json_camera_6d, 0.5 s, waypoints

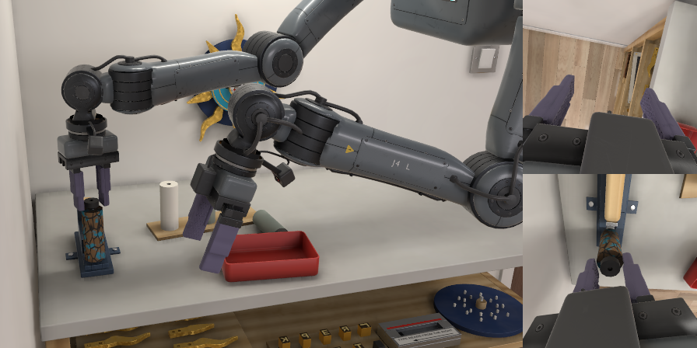R -309 47 1173, -3 94 35, 83 -17 53, 36. L -84 103 921, -37 90 22, -32 -34 88, 94. Base. Camera 609, 3 -94 -35
{"right": {"position": [-0.309, 0.047, 1.173], "rotation": [-0.556, -0.304, 0.774, 0.831, -0.167, 0.531], "gripper": 0.036}, "left": {"position": [-0.084, 0.103, 0.921], "rotation": [-0.872, -0.254, -0.418, -0.323, -0.344, 0.882], "gripper": 0.094}, "base": [0.000, 0.000, 0.000]}

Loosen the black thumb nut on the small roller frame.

{"right": {"position": [-0.310, 0.047, 1.174], "rotation": [0.094, -0.350, 0.932, 0.995, 0.062, -0.077], "gripper": 0.010}, "left": {"position": [-0.084, 0.103, 0.921], "rotation": [-0.872, -0.254, -0.418, -0.323, -0.344, 0.882], "gripper": 0.094}, "base": [0.000, 0.000, 0.000]}
